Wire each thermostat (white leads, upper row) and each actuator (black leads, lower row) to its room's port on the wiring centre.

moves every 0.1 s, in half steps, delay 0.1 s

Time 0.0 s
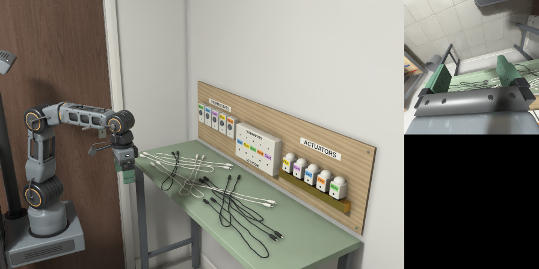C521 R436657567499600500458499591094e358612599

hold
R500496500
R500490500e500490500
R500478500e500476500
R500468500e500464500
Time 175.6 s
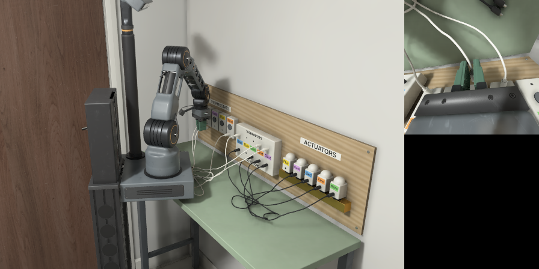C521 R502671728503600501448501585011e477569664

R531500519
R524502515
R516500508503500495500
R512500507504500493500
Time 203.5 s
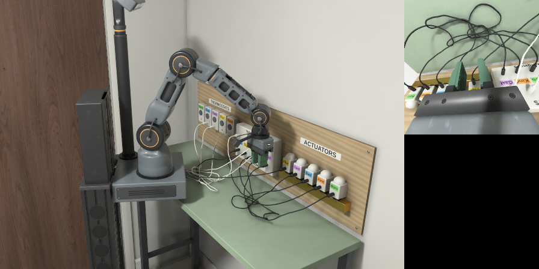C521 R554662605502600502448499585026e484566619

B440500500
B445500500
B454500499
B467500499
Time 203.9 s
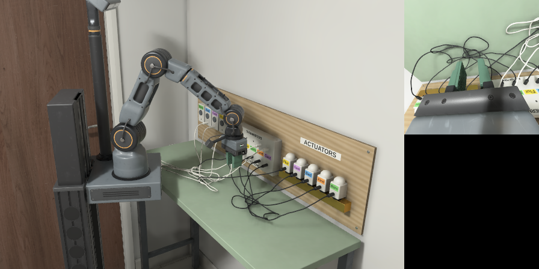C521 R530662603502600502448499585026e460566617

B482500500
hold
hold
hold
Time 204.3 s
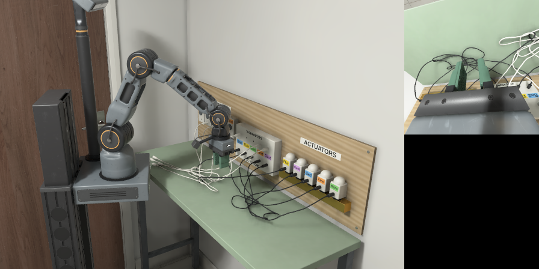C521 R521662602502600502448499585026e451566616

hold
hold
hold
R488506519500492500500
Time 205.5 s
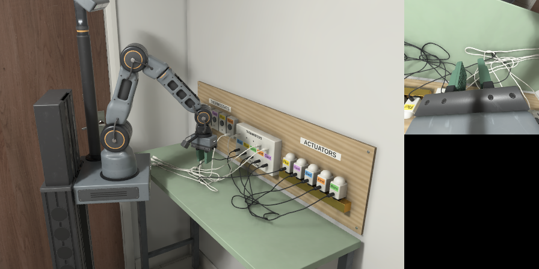C521 R502670631501600502416500554026e440562624

R428530610500450502500
R428530610502450500500
R428530610502452500500
R428530610502452501500
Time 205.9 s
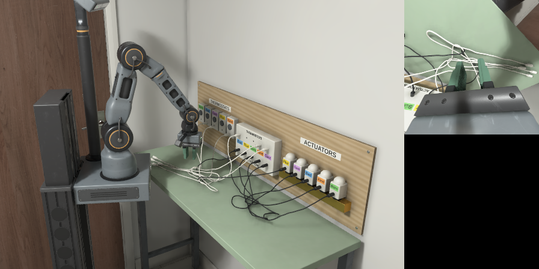C521 R487676653501600502402500521026e437561630

R428530610500450502500
R428530610500450502500
R428530610502452501500
R429530612502452501500
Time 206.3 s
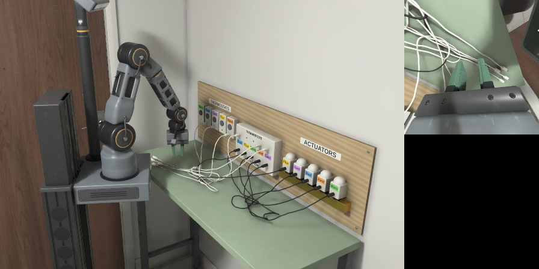C521 R472682675499600502401500486026e438563641

R429530612502450501500
R431528612502450501500
R432528607502452501500
R439526595500458500500
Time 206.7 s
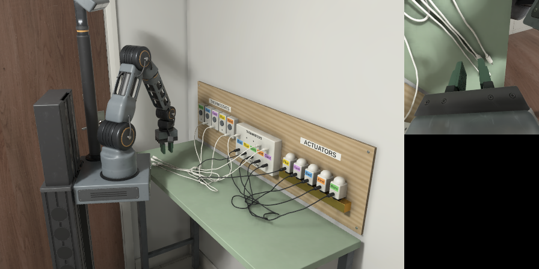C521 R458689698498600502412499452026e437568655

R449522578500466500500
R465516558502476501500
R478510538502484501500
R490504519
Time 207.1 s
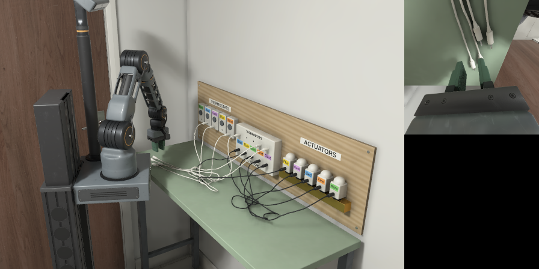C521 R447693714498600501427499431026e434574667

hold
R500500500500500500500
hold
hold
R502518501500500500495
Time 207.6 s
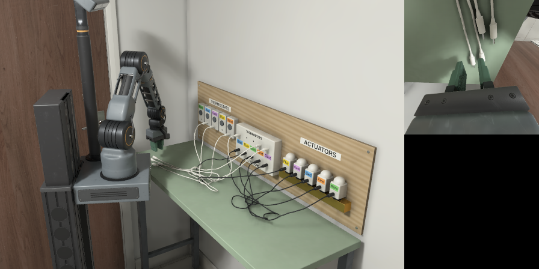C521 R446694717497600501430499429026e433575668

R504538501
R503552503
R503554503
R500546500
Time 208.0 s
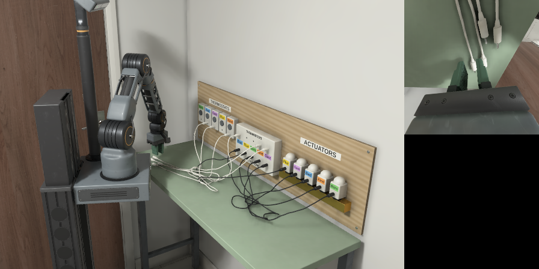C521 R447700717497600501430499429021e435579673

R500532500
R500514500
R500504500
hold
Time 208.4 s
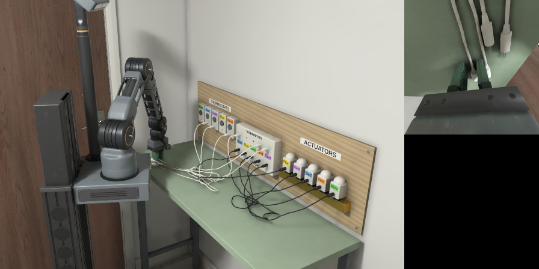C521 R447707717497600501430499429021e436583677

hold
hold
hold
hold
R500500500500500500478
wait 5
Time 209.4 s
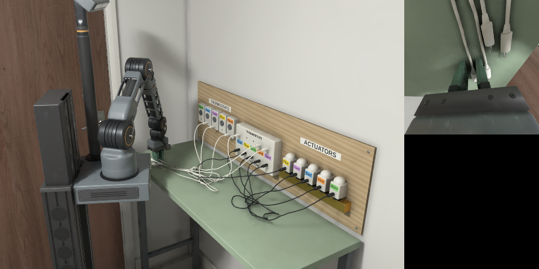C521 R447708717497600501430499429014e436583677

hold
hold
R500488498
R501466498
R503438497
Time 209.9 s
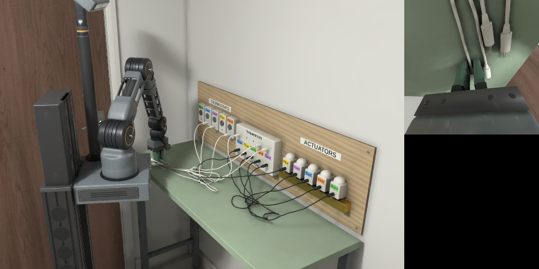C521 R447706717497600501430499429011e435581675

R507414496500504500500
R521404493500516500500
R544408485500536500500
R565426478498554500500
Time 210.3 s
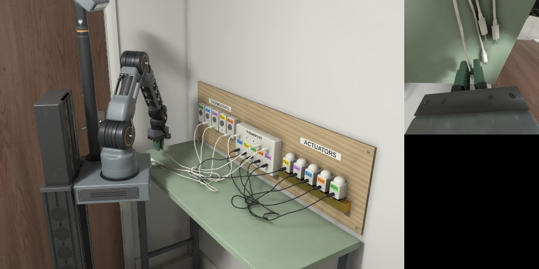C521 R449691716498600502426500432011e434574666

R576448475498564500500
R581464476500568500500
R583468476500570500500
R582468474500572500500
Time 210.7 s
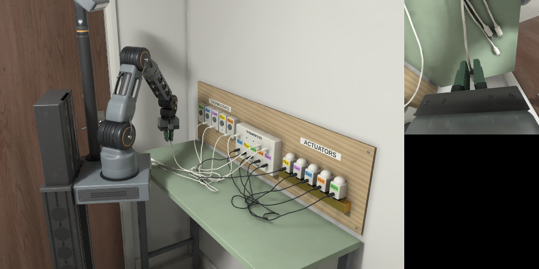C521 R463679712498600502405499470011e437569657

R582468474500570498500
R582466474498570499500
R582466474498570500500
R582468474500570500500
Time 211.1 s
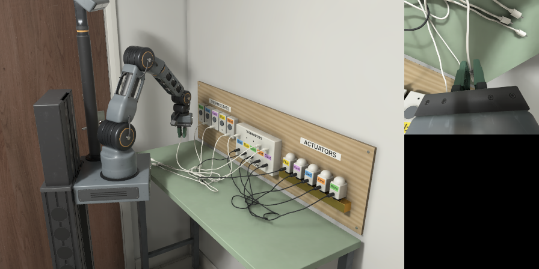C521 R480672706500600502402500520011e441568652

R582468474500570498500
R585470475500570498500
R588476480500570500500
R587494493500558500500
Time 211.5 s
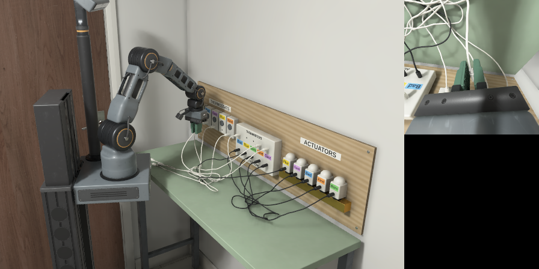C521 R498665701501600502425500566011e447569650

R579518510500536500500
R562532518500518500500
R539530517
R519518512
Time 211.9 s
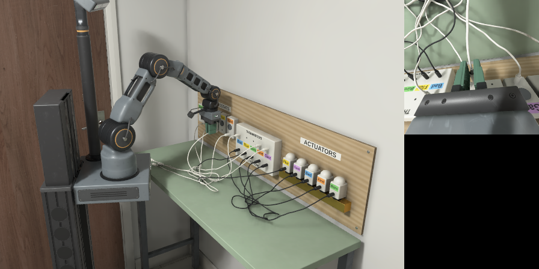C521 R514667702501600501448500585011e457576654

hold
hold
R500500500
hold
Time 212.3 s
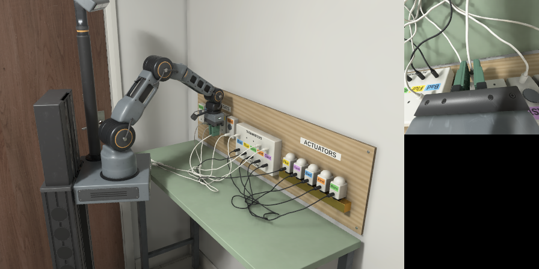C521 R516669703501600501448500585011e459578655

hold
hold
hold
R494502518
R491506537
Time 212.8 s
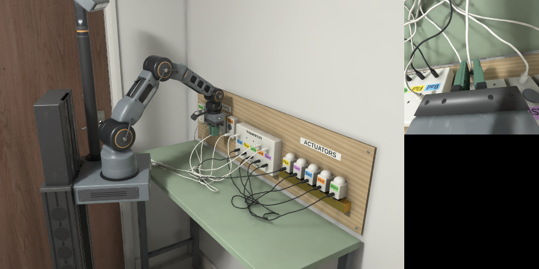C521 R517669704501600501448500585011e459578656

R488508550
R490508550
R498506544
R508504533
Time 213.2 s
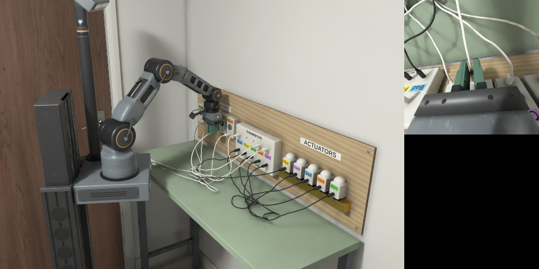C521 R514671714501600501448500585011e459581660

R513502519501500498500
R513500509503500495500
R507500504504500493500
R507500502504500493500
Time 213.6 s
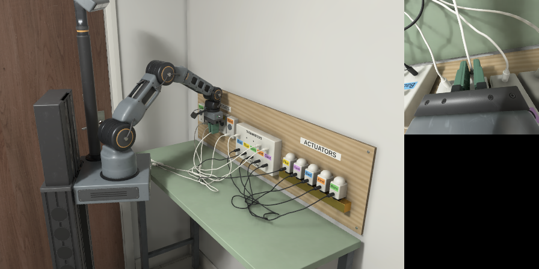C521 R517672717504600502448500585011e460584663

R507500504506498490500
R507500504506498490500
R508498506507500488500
R510496508507500488500
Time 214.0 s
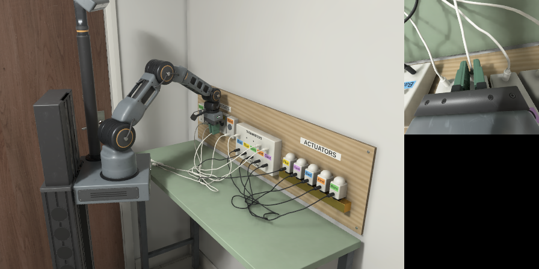C521 R518672718510599506448500585012e460583662

R510496508507500488500
R513496509508500490500
R519496512506500492500
R522498513
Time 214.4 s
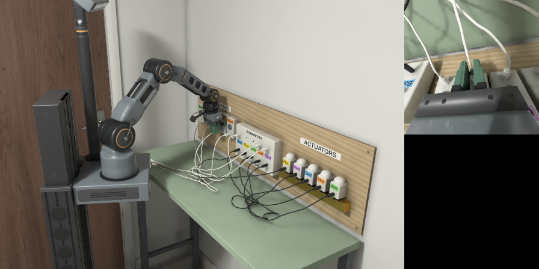C521 R518672718515598509448500585012e459582662

R519498512
hold
hold
R503498503
R495498497
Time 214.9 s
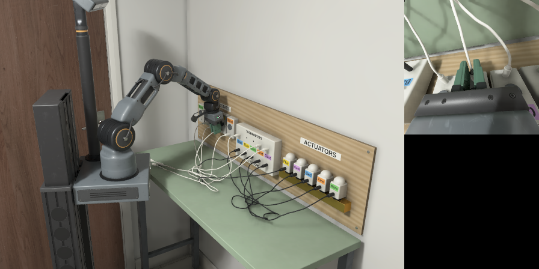C521 R519672719515598509448500585011e459583662

R493498498
hold
R495498495
hold
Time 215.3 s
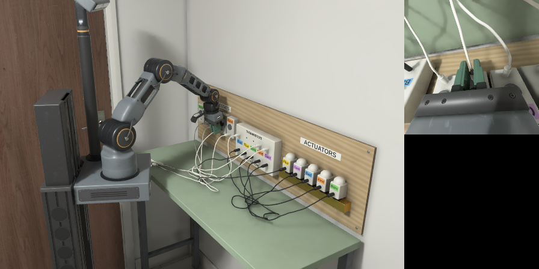C521 R520672719517598510448500585011e459582662

hold
R495498495498500500515
hold
hold
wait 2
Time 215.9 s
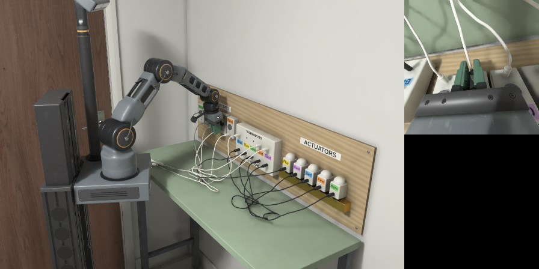C521 R519672719517598510448501585015e458582662

hold
hold
R500500500
hold
hold
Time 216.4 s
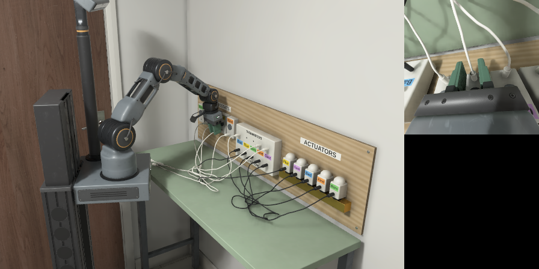C521 R519672719517598510448501585026e458581661

R488482493
R473464484
R452452473500498500500
R432456465500492502500
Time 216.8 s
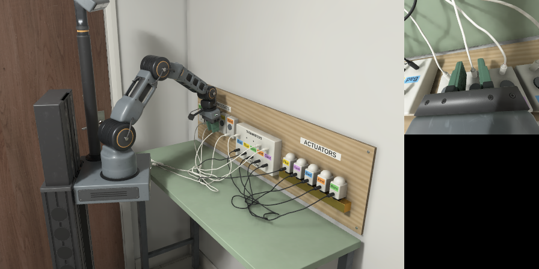C521 R514666716517598510447501585026e453576658

R414478470499470502500
R405506480497448503500
R407530492495436505500
R415538498495432505500
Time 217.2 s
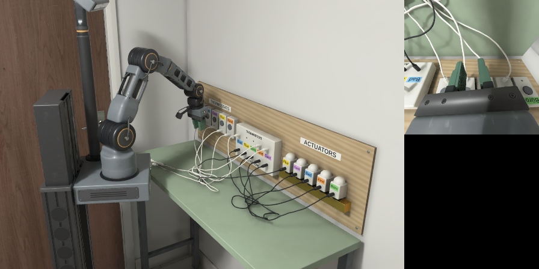C521 R497665711512598512428501569026e445569652

R422542501495432503500
R422542503495432503500
R422542503495432503500
R422540501494430501500
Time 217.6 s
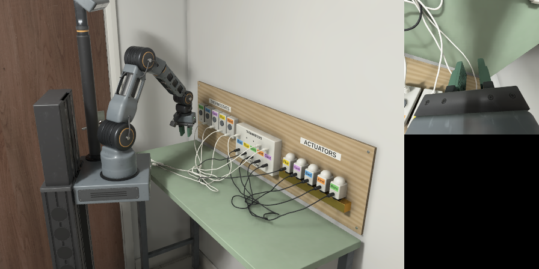C521 R479674711502599512402500521026e441568653

R424540500494430499500
R424542500494432499500
R424542500494432499500
R424540500494432499500
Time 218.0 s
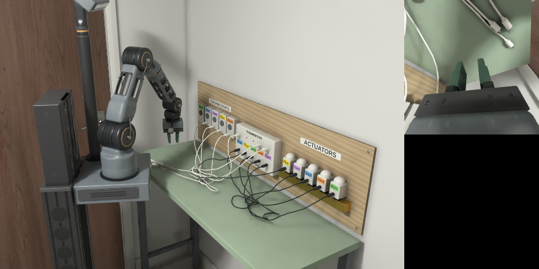C521 R465682711498600508403500477026e439569656

R424540502496432499500
R428540501496436499500
R438534501497444497500
R448526498497454497500
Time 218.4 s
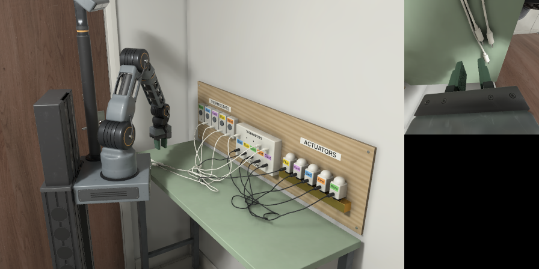C521 R449690711496600503424499435026e435571662

R463518499498466499500
R478512501498480500500
R490506500500492500500
hold
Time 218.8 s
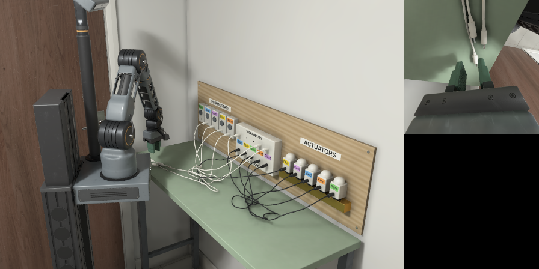C521 R443694711497600501440499420026e431573666

hold
hold
hold
R500518498500490500500
R499538496500480500500
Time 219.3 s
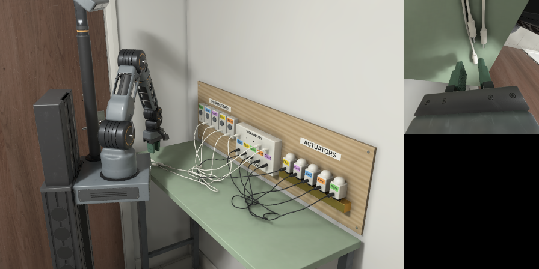C521 R442694711497600501440499420026e431573666

R497552497500478500500
R497554497500482500500
R498546499500488500500
R500532500
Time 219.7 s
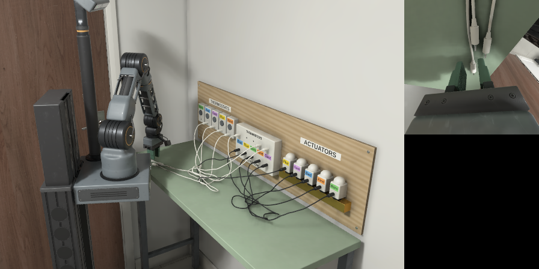C521 R442703711497600501452499412026e433578672

R500516500
hold
hold
hold
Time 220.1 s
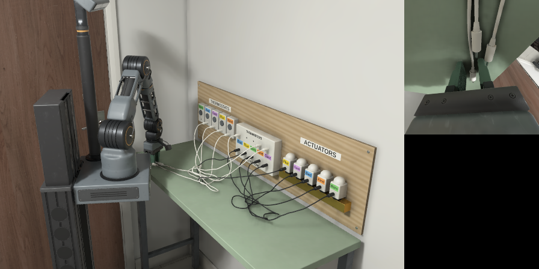C521 R442708711497600501454499411026e434581675

hold
hold
hold
R500500500500500500473
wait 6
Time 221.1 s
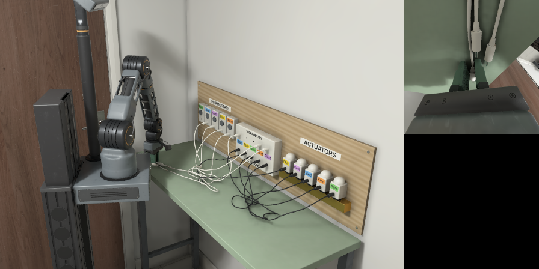C521 R442708711497600501454499411012e434581675

hold
R500486498
R501464498
R503438497500502500500
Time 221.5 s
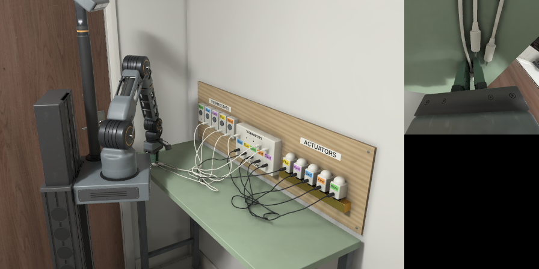C521 R442707710497600501454499411012e434580675

R509412496500504500500
R527402485500516500500
R552408469500536500500
R577426454498554500500
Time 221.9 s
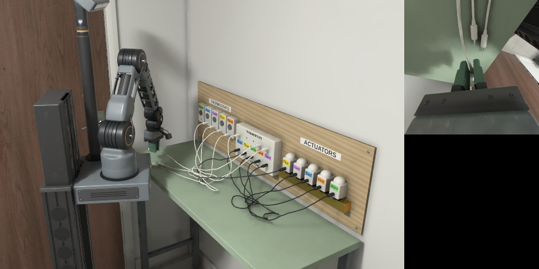C521 R444690709497600501449500414011e431571662

R593446444498566500500
R601460440498570500500
R602464438500572500500
R604464437500574498500
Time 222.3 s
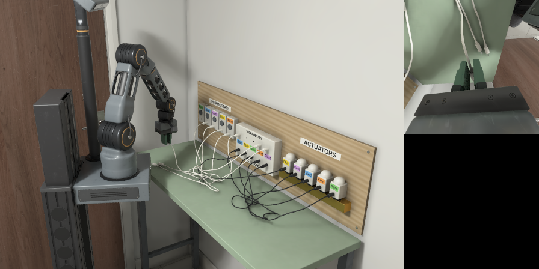C521 R462678699497600502418499443011e434565649

R604466437498574499500
R604466437498572499500
R604466437498572500500
R604464437500574498500
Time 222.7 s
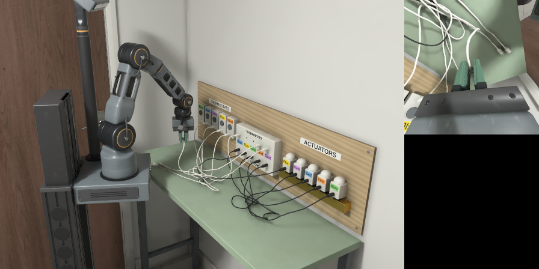C521 R483670686499600503400499492011e438563641

R604464437500574498500
R604464437498574499500
R604464437498574500500
R606468439500572500500
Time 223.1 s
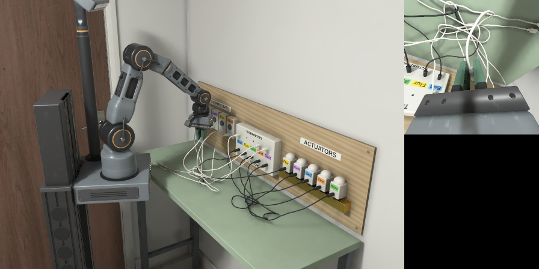C521 R504662673500600502410499543011e443564637

R610474444500570500500
R604492462500558498500
R592516490498540499500
R568532508498520499500
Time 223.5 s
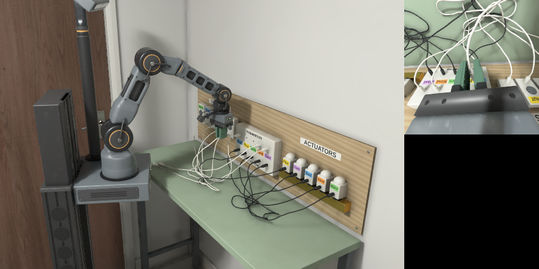C521 R526657662501600502440499580011e454568636

R545530516
R523520511
R508508506502500500500
hold
